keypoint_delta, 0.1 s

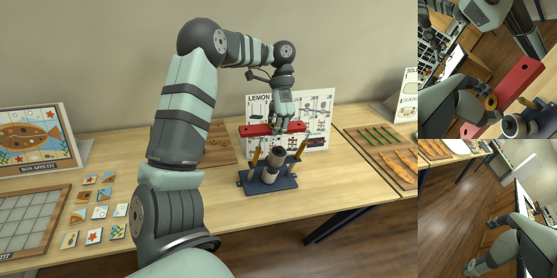R 447 370 -118, 0 100 0, 100 0 0, 81, tips 13 -8 103, 20 86 105, 5 88 106, -9 34 55. L 196 377 409, -1 100 0, -13 0 99, 31, tips 13 -16 104, 19 -60 106, 6 -60 105, -8 -36 47. Base. Head 65 46. Camera 1552, 0 73 69, 100 0 0

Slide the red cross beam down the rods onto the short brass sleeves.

R500500500t500500500i500502500m500500500r500500500 L542506505502501484501501514t501486497i499507499m500507498r500500500 B500500500
